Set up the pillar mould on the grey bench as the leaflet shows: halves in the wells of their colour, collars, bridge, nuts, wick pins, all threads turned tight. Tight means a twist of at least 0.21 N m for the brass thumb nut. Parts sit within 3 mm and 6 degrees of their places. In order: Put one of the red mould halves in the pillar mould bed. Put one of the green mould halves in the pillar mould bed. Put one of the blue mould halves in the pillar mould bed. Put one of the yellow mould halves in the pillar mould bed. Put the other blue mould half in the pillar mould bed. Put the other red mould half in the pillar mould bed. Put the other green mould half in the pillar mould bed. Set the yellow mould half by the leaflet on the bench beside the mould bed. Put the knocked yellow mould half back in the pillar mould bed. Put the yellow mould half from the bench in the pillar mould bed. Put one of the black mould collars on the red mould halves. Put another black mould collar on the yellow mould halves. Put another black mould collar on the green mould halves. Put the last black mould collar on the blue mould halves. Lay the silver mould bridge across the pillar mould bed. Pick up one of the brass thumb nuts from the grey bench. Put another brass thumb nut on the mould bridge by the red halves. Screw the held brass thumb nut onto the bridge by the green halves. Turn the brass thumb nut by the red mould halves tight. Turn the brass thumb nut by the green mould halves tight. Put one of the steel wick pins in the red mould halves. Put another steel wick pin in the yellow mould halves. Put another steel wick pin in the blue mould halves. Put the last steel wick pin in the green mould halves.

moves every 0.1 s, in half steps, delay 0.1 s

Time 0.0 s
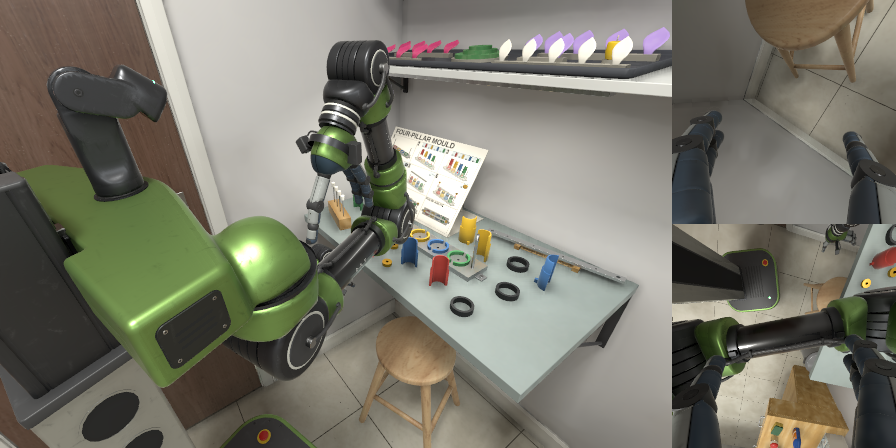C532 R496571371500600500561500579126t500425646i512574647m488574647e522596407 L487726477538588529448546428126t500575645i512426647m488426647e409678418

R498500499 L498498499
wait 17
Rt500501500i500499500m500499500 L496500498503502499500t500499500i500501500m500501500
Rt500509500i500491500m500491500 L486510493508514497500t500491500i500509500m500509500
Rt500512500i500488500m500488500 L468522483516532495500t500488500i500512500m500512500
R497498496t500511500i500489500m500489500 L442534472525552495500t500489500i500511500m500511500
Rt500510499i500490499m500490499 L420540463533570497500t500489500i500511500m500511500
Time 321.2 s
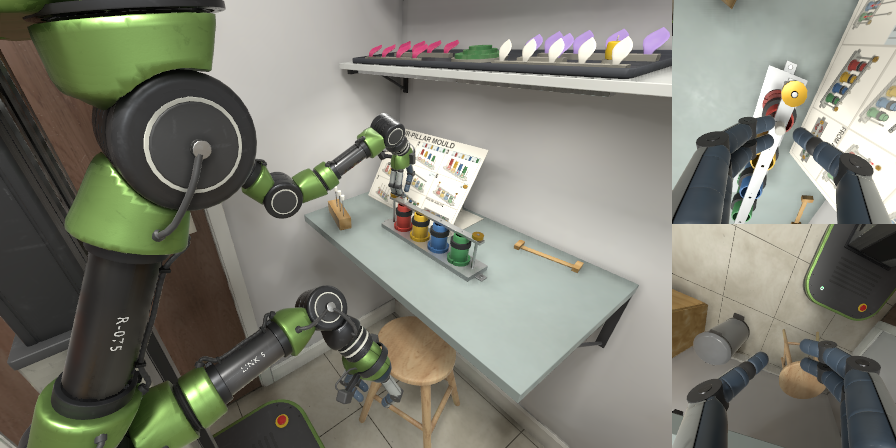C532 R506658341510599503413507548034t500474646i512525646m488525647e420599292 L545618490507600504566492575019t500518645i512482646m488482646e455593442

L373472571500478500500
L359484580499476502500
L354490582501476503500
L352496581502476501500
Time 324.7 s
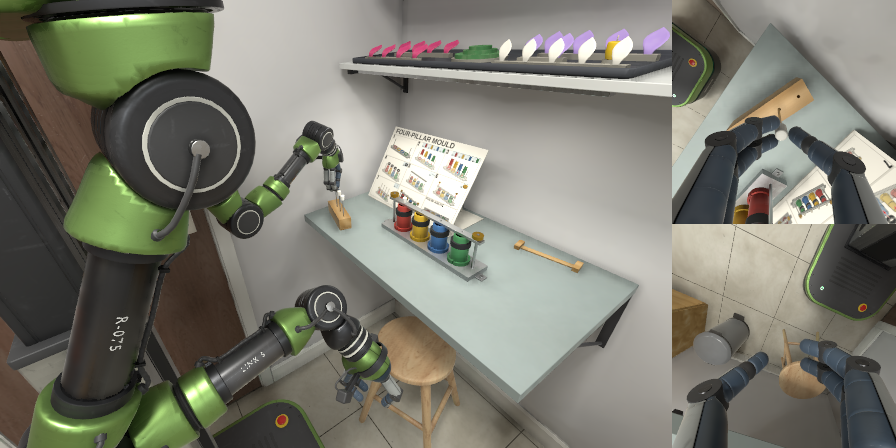C532 R506658341510599503413507548034t500474646i512525646m488525647e420599292 L490625519505599510539489592007t500512646i512488647m488488647e424608443

Lt500499499i500501499m500501499
Lt500496497i500502498m500504498
Lt500493496i500505497m500506497
Lt500491496i500506497m500507497
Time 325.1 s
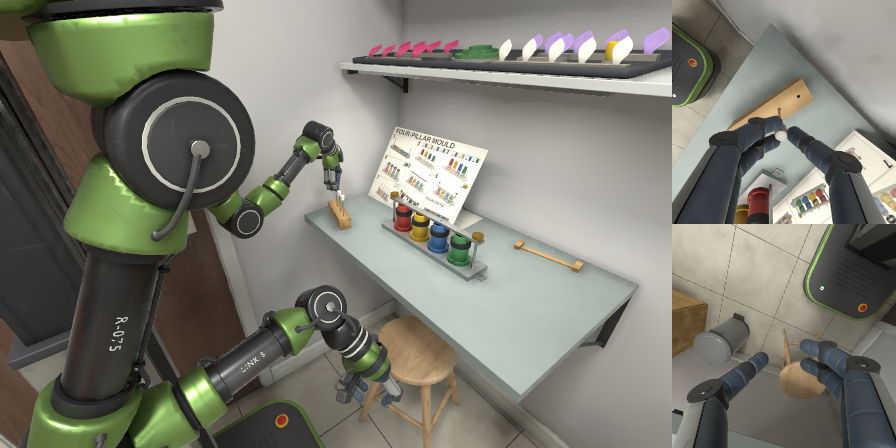C532 R506658341510599503413507548034t500474646i512525646m488525647e420599292 L490625519505599510539489592005t500511646i512490647m488489647e424608443

L498494499
L498472499i500506498
L498448499
L498432499m500507497
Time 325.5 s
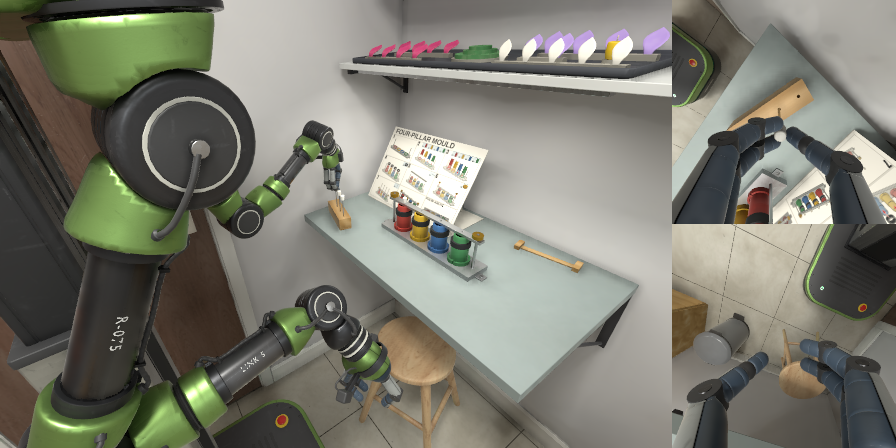C532 R506658341510599503413507548034t500474646i512525646m488525647e420599292 L490623519505599510539489592003t500510645i512491646m488490647e425608444

L499432497
L499450497
hold
L498488499
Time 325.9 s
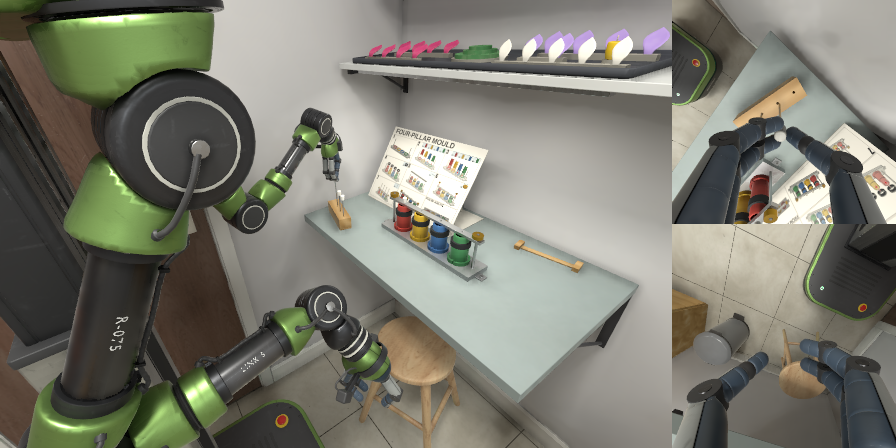C532 R506658341510599503413507548034t500474646i512525646m488525647e420599292 L490614519505599511539488591002t500510645i512491646m488490646e428606446

L498494499
hold
hold
L512476490501502498500
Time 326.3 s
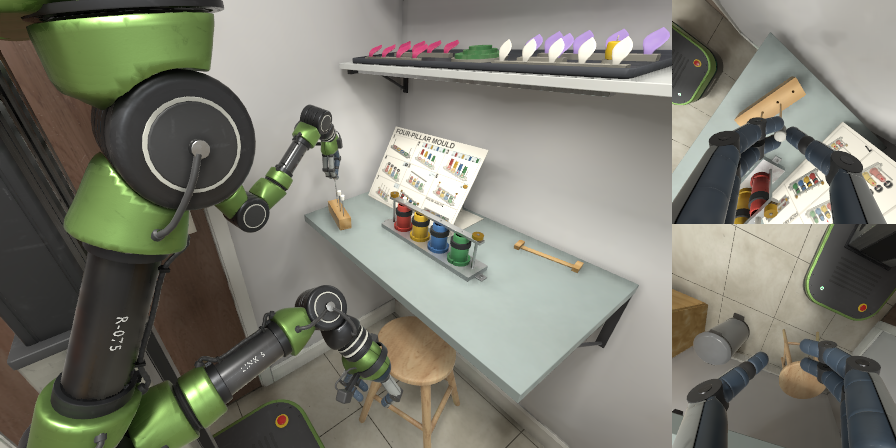C532 R506658341510599503413507548034t500474646i512525646m488525647e420599292 L490613519505599510539489591002t500510645i512491646m488490646e428606447

L531456480501504498500
L564442459503510499500
L594442436500514500500
L616448416498516504500
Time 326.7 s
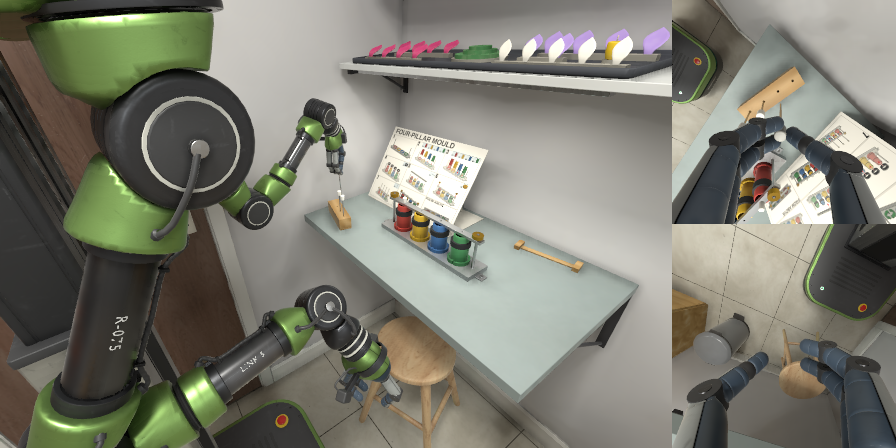C532 R506658341510599503413508548034t500474646i512525646m488525647e420599292 L496607516506599511541488590002t500510645i512491646m488490646e431604447

L630452403495518504500
L633456396493520505500
L633458391492520503500
L633460391492520503500
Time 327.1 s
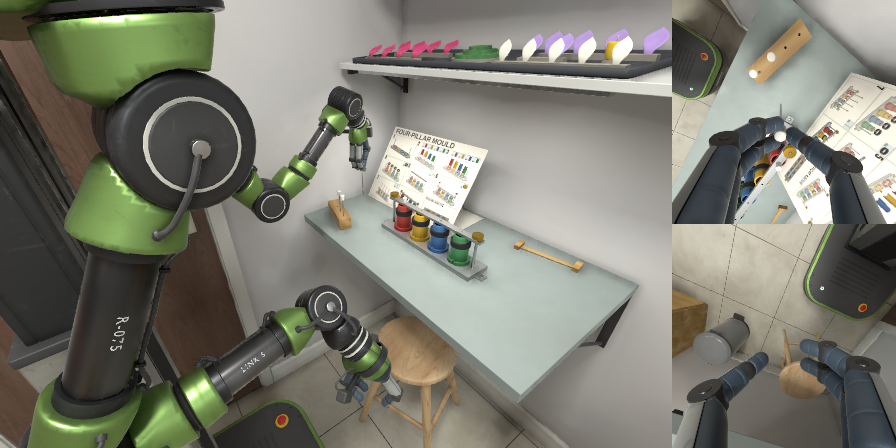C532 R506658341510599503413507548034t500474646i512525646m488525647e420599292 L519599499504600507552492585002t500510645i512491646m488490646e448597446

L633462391493520501500
L635464392496520500500
L634470394496520498500
L626482401497520496500
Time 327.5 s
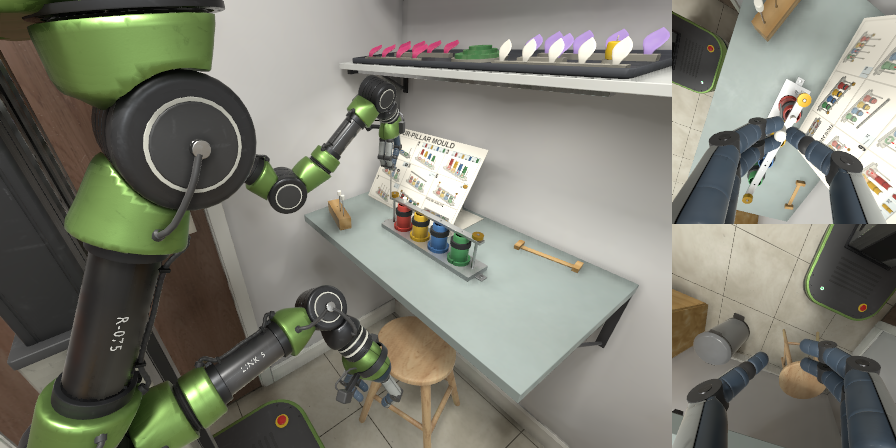C532 R506658341510599503413508548034t500474646i512525646m488525647e420599292 L538594484503600504560494580002t500510645i512491646m488490646e458590443

L612496414497518496500
L584514438
L554524461499508497500
L525522482
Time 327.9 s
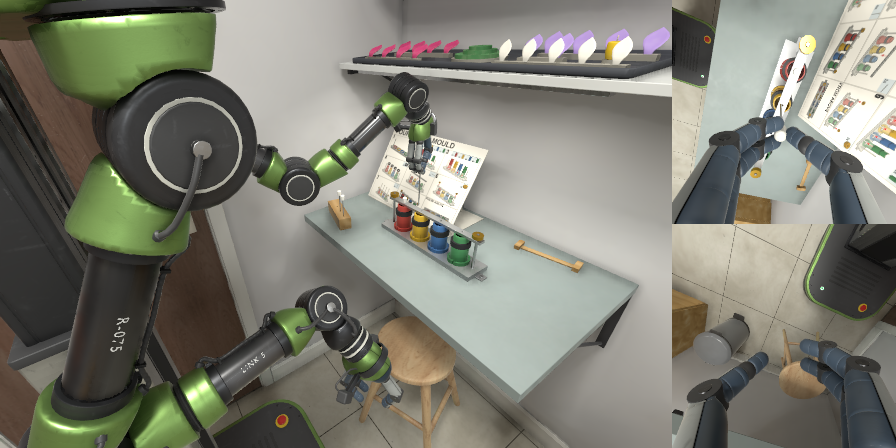C532 R506658341510599503413507548034t500474646i512525646m488525647e420599292 L557594470504600503567495574002t500510645i512491646m488490646e469581436

L510512494
hold
hold
hold
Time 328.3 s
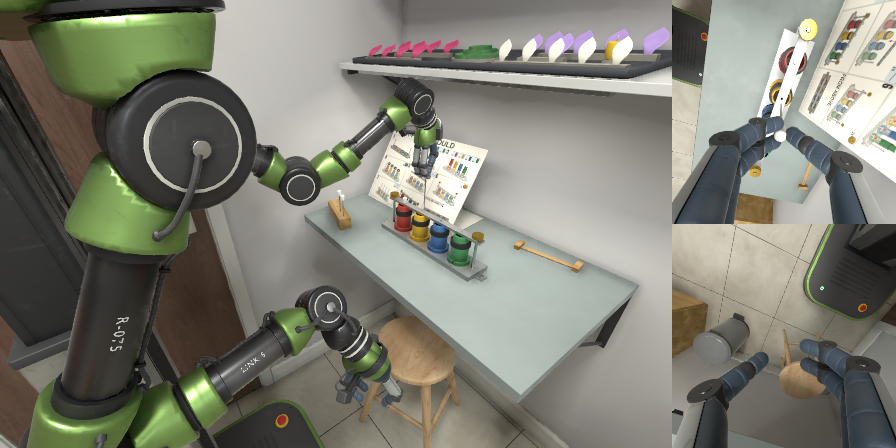C532 R506658341510599503413507548034t500474646i512525646m488525647e420599292 L558596469505600503567494574002t500510645i512491646m488490646e469581436

hold
hold
hold
hold
L495498502
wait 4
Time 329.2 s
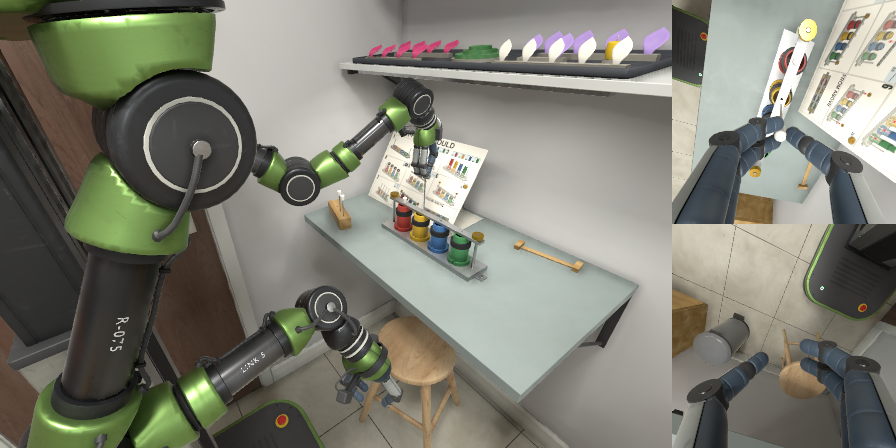C532 R506658341510599503413507548034t500474646i512525646m488525647e420599292 L558596469505600503567494574002t500510645i512491646m488490646e469582436

L495500504499500502500
L495502506
L493502510
L493502510
L494504508
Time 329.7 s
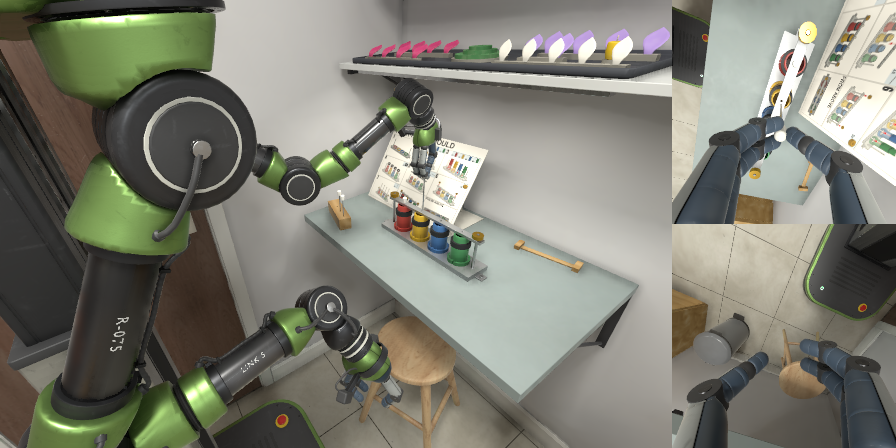C532 R506658341510599503413507548034t500474646i512525646m488525647e420599292 L557597471504600502567495574002t500510645i512491646m488490646e469582437

L495508504
L497512501
L497512501
L498512499
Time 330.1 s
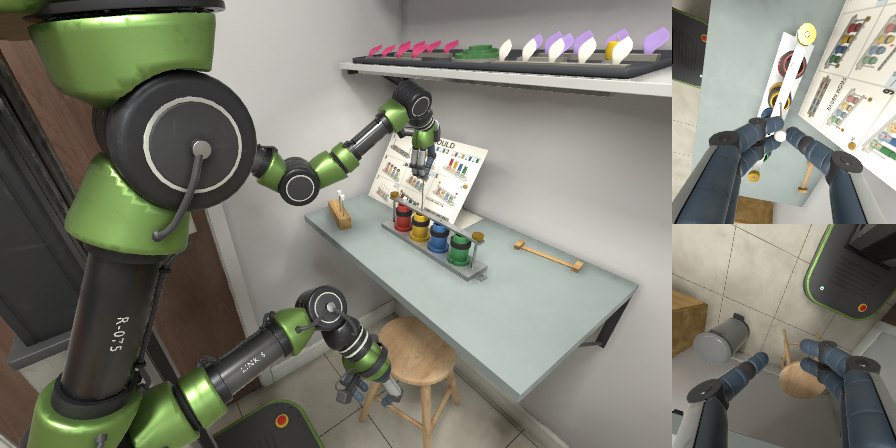C532 R506658341510599503413507548034t500474646i512525646m488525647e420599292 L557598471505600502567495574002t500510645i512491646m488490646e468582437

L497512501
hold
hold
L498500499
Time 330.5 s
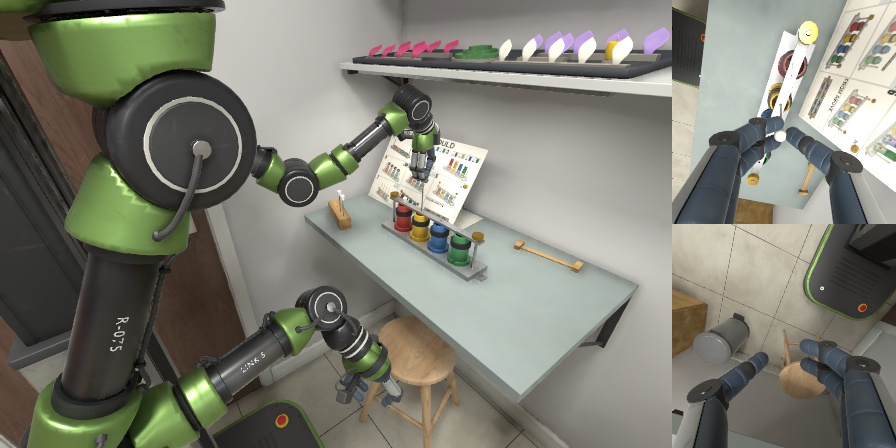C532 R506658341510599503413507548034t500474646i512525646m488525647e420599292 L557600471504600502567495574002t500510645i512491646m488490646e468583437

hold
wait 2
L497518501499500502500
L499538502t500493497i500504498m500508496
L499558502498500504500
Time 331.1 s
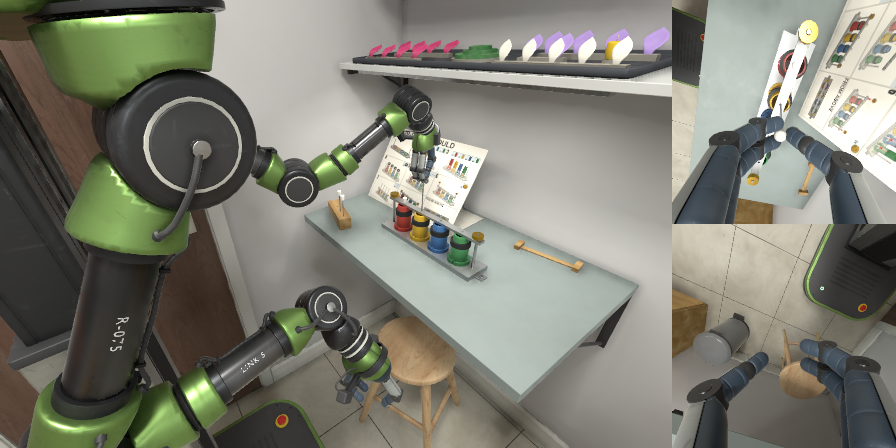C532 R506658341510599503413507548034t500474646i512525646m488525647e420599292 L557601471504600502568496574002t500510645i512491646m488490646e467583437

L499566502
L499568502497500501500
L499570502497500501500
L499562502
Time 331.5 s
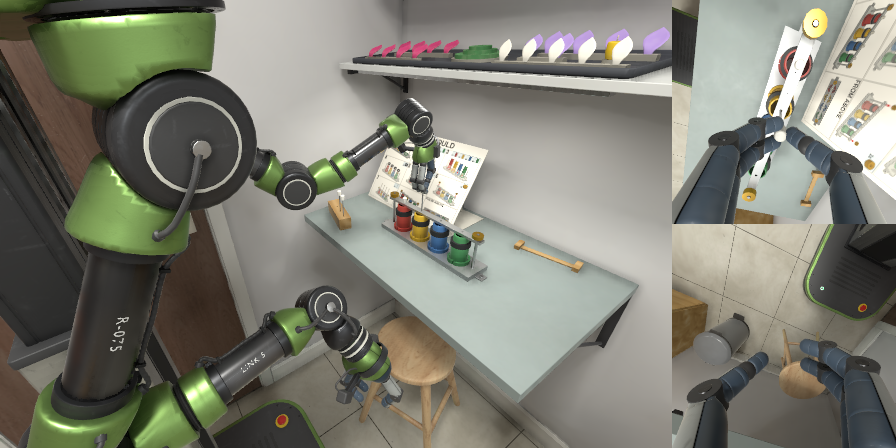C532 R506658341510599503413507548034t500474646i512525646m488525647e420599292 L558612472503600501568498574002t500510645i512491646m488490646e465585436

L499552502499500502500
L499534502
hold
hold
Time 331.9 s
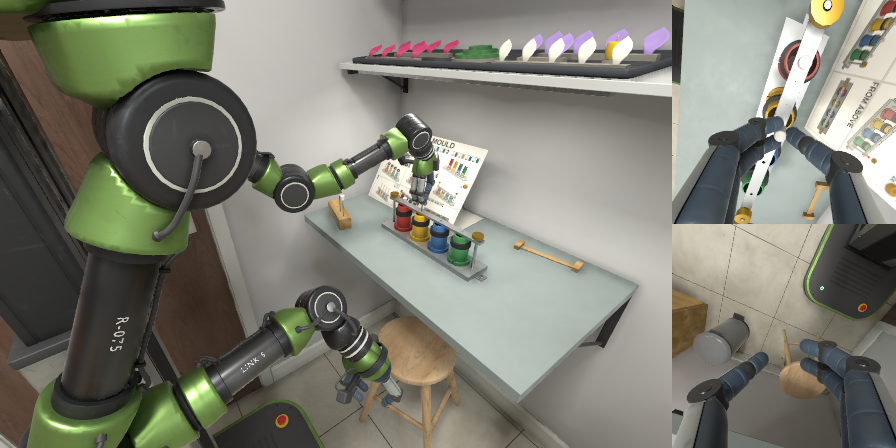C532 R506658341510599503413507548034t500474646i512525646m488525647e420599292 L558620472501600500568499574002t500510645i512491646m488490646e464586436

hold
L496500498
Li500505498m500506498
hold
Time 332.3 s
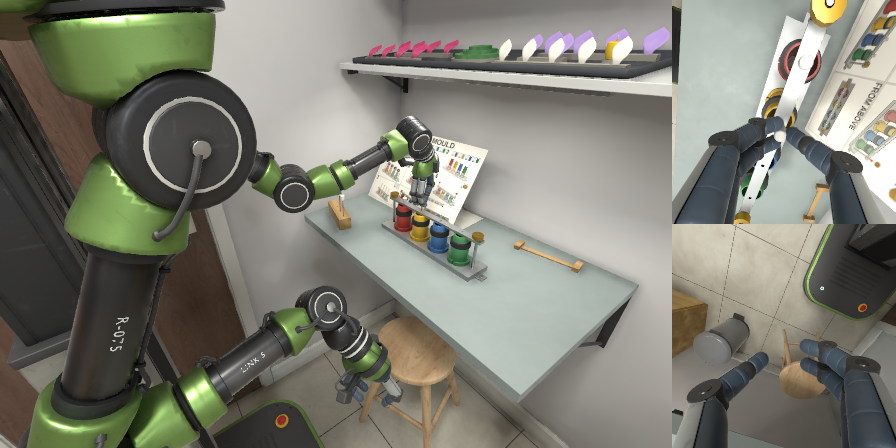C532 R506658341510599503413507548034t500474646i512525646m488525647e420599292 L558621472501600500568499574002t500510645i512491646m488490646e464586436

L498502499
L497506501
L497510501
L497510501
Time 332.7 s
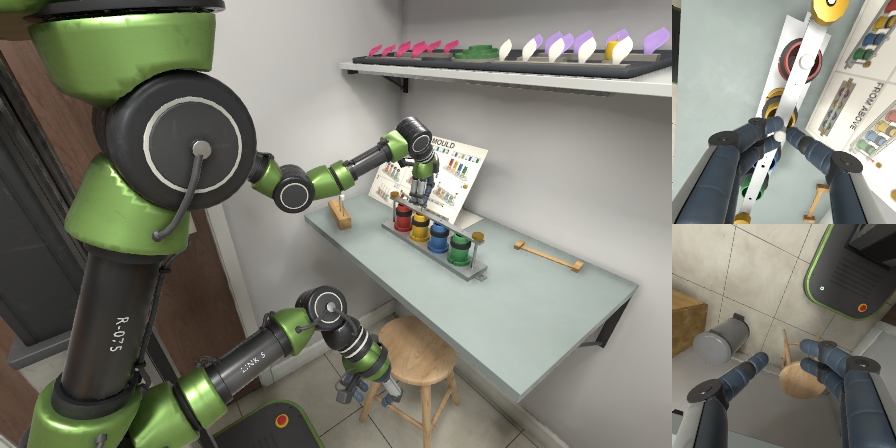C532 R506658341510599503413507548034t500474646i512525646m488525647e420599292 L558621472501600500568499574002t500510645i512491646m488490646e464587436

L497512501
L498512499
L498512499
L498510499
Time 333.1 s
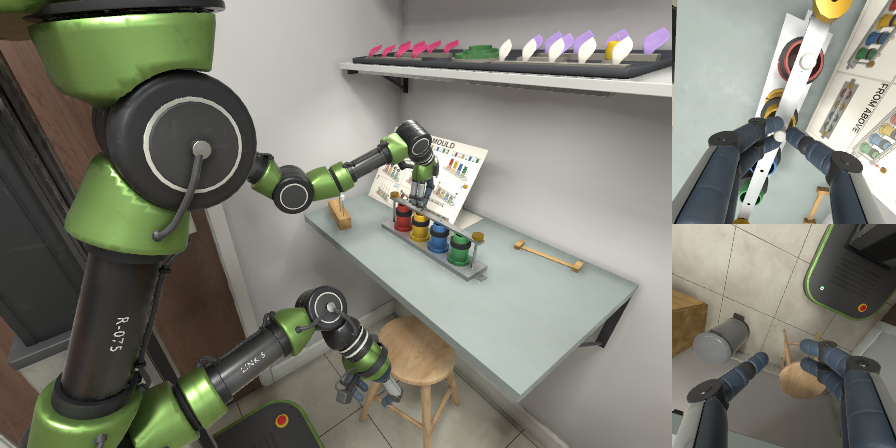C532 R506658341510599503413507548034t500474646i512525646m488525647e420599292 L558623472501600500568499574002t500510645i512491646m488490646e464587436

hold
hold
L497500501
hold
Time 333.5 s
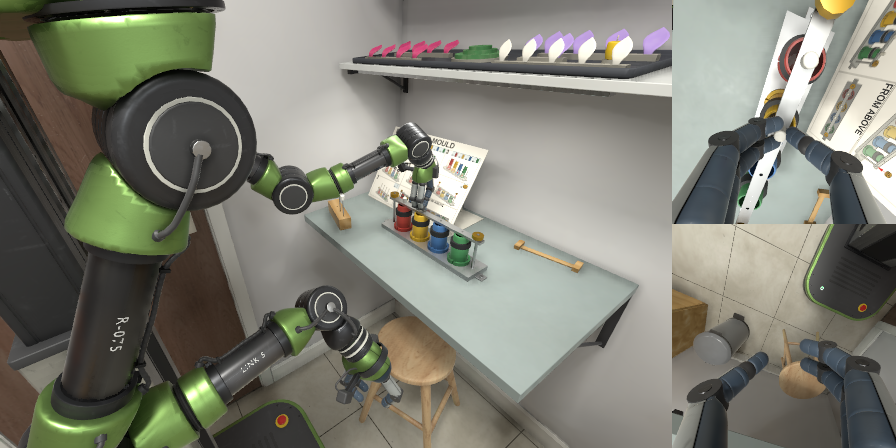C532 R506658341510599503413507548034t500474646i512525646m488525647e420599292 L558625472501600500568499574002t500510645i512491646m488490646e464587436

hold
Lt500496499i500503499m500504499
Lt500501500i500501500m500501500
Lt500502500i500498500m500499500
Lt500503500i500497500m500497500
Lt500503500i500496500m500496500
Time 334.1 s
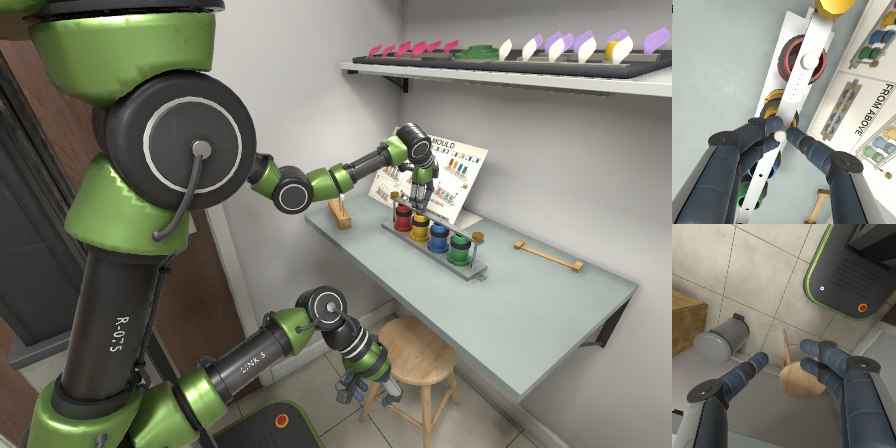C532 R506658341510599503413507548034t500474646i512525646m488525647e420599292 L558625472501600500568499574005t500511645i512490646m488489647e464587436

Lt500507500i500492500m500492500
Lt500507500i500491500m500492499
Lt500506500i500494500m500495499
Lm500498500
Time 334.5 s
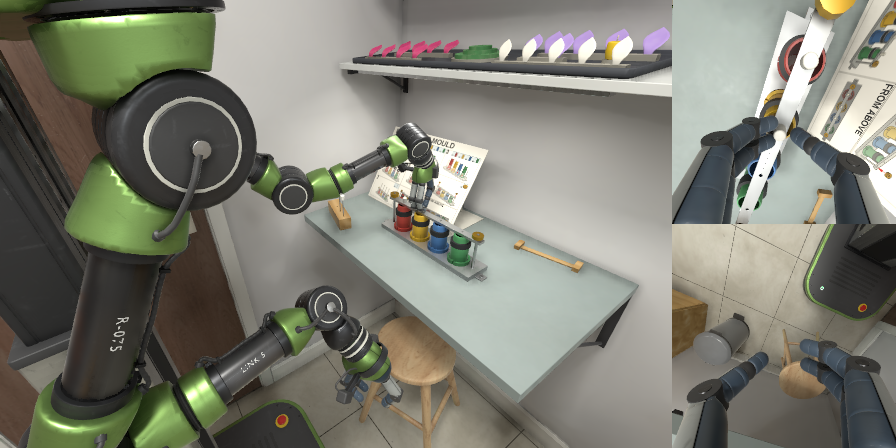C532 R506658341510599503413507548034t500474646i512525646m488525647e420599292 L558625472501600500568499574017t500517645i512484646m488483647e464587436

hold
L496486500t500499500
L496464500t500495499i500503499m500503499
L479448509500496500500t500499500i500501500m500501500
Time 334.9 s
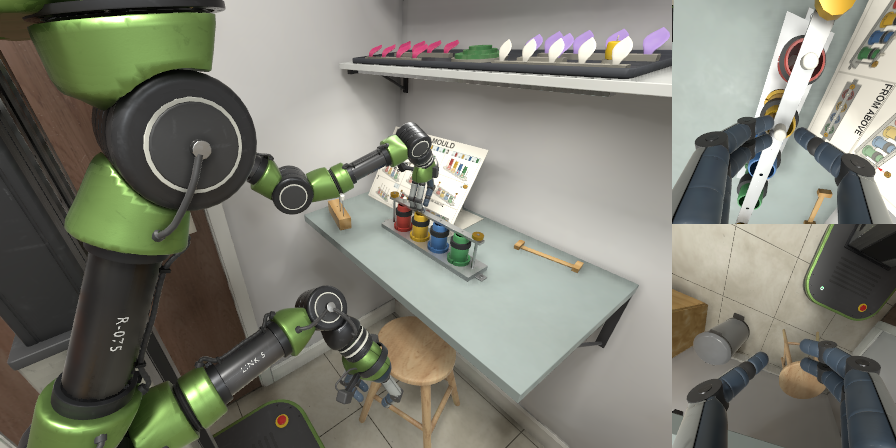C532 R506658341510599503413507548034t500474646i512525646m488525647e420599292 L558623472501600500568499574021t500519645i512481646m488481646e464587436

L452444527501492498500t500497499i500503499m500504499
L417452547503488499500t500502501i500500501m500500501
L389466566503484499500
L370478576503482499500
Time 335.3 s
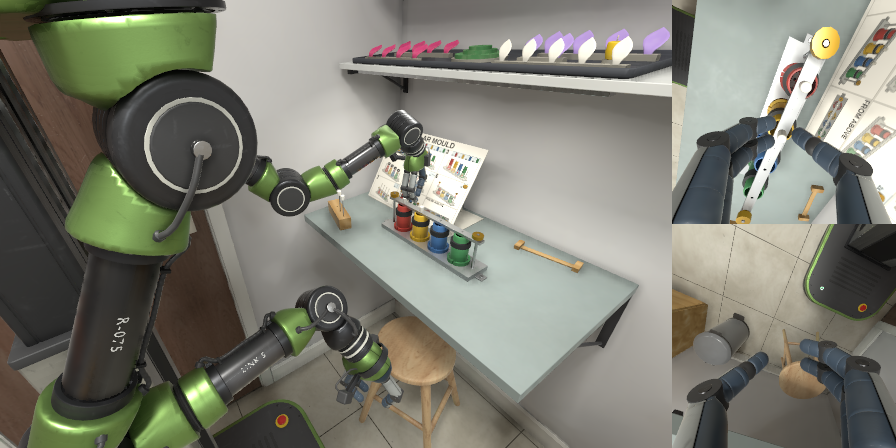C532 R506658341510599503413507548034t500474646i512525646m488525647e420599292 L548615478502600502563497577019t500518645i512482646m488482647e459591438

L361488581503480499500
L356492581503478499500
L356496581503478499500
L356498581505478498500
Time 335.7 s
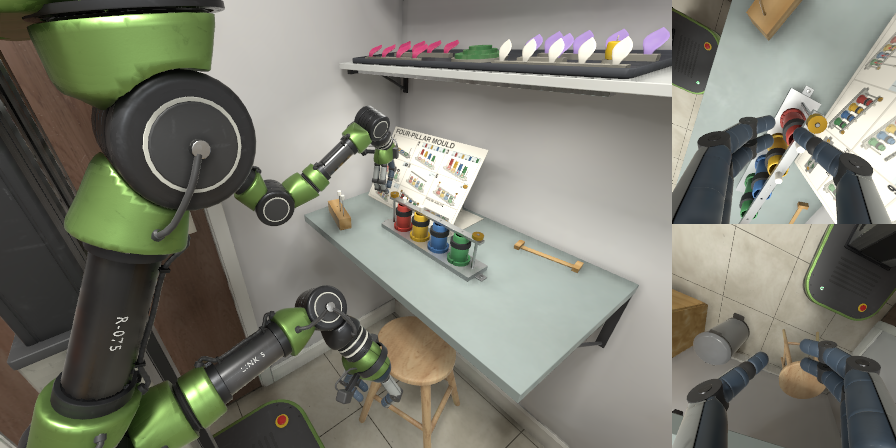C532 R506658341510599503413507548034t500474646i512525646m488525647e420599292 L526614491504600503554495584020t500519645i512482647m488482647e446599441

L356500581505478498500
L361502576508480497500
L371506570508482497500
L391510558507484499500
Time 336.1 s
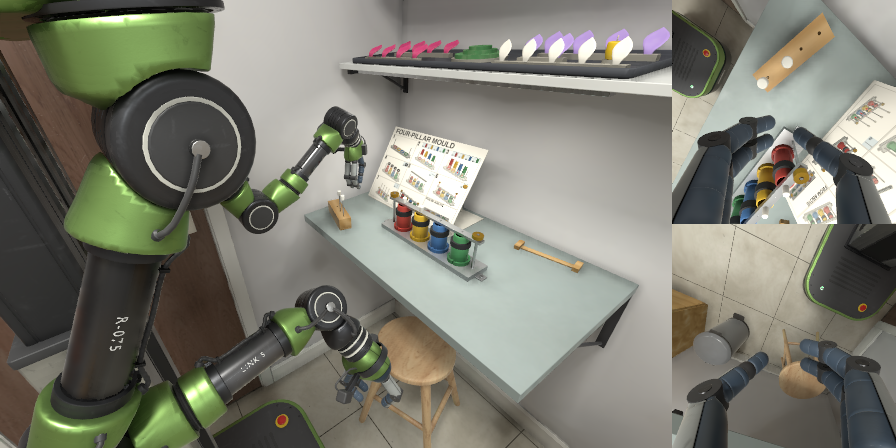C532 R506658341510599503413507548034t500474646i512525646m488525647e420599292 L504614504505600507544491589020t500519645i512482647m488482647e433605442

L413512545507488499500
L441510530506492501500
L465508515
hold
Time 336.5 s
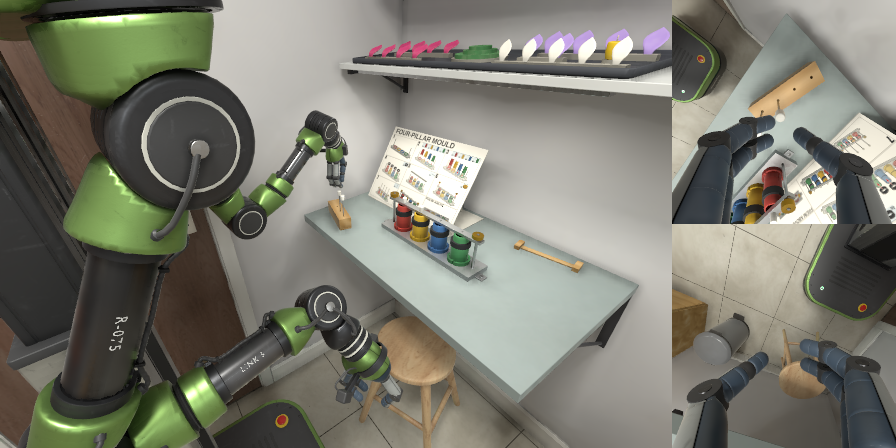C532 R506658341510599503413507548034t500474646i512525646m488525647e420599292 L493616510505599511539488591020t500519645i512482647m488482647e427608441

hold
L498498499
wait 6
L499500497
hold
hold
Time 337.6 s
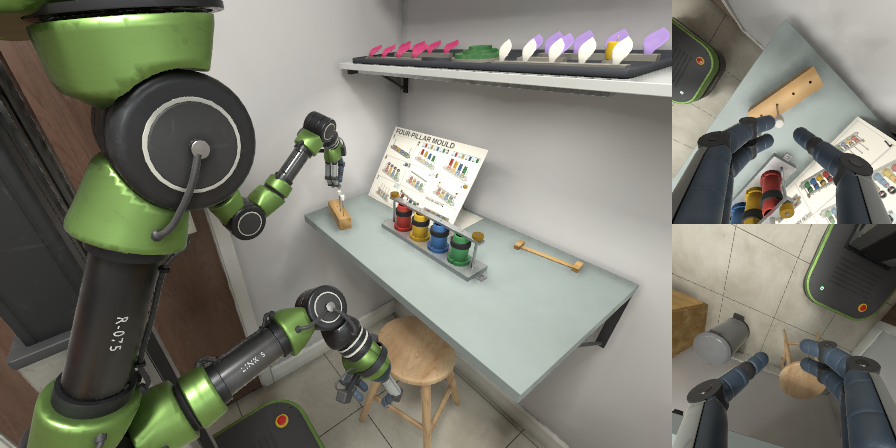C532 R506658341510599503413507548034t500474646i512525646m488525647e420599292 L492616510504599511539488591020t500519645i512482647m488482647e426608441

L503516499503500499500
L504534500505498498500
L504548500
L501548498
